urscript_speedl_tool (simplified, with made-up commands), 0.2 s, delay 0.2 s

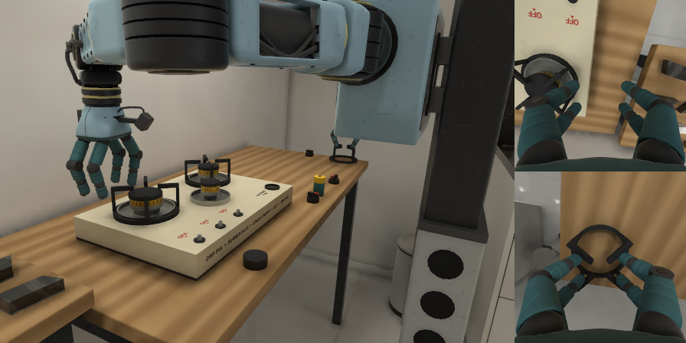R 363 286 1419, 0 100 0, -97 0 24, 46, tips 18 -31 130, 19 31 131, -19 31 131, -19 -31 131. L -251 199 593, 0 100 0, -32 0 -95, 56, tips 18 36 131, 19 -36 131, -19 -37 131, -19 36 131. Base. Camera 361, 1 28 96, 100 -3 0

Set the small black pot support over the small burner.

right: speedl(in_tool([0.246, 0.127, -0.063, -0.01, 0.03, 0.13]), a=5)
right: rq_move(184)
right: set_thumb([0.000, 0.000, 0.000])
right: set_index([0.000, 0.000, 0.000])
right: set_middle([0.000, 0.000, 0.000])
right: set_ring([0.000, 0.000, 0.000])
left: speedl(in_tool([0.000, 0.000, 0.000, 0.00, 0.00, 0.00]), a=5)
left: rq_move(125)
left: set_thumb([0.000, 0.000, 0.000])
left: set_index([0.000, 0.000, 0.000])
left: set_middle([0.000, 0.000, 0.000])
left: set_ring([0.000, 0.000, 0.000])
set_base([0.000, 0.000, 0.00])
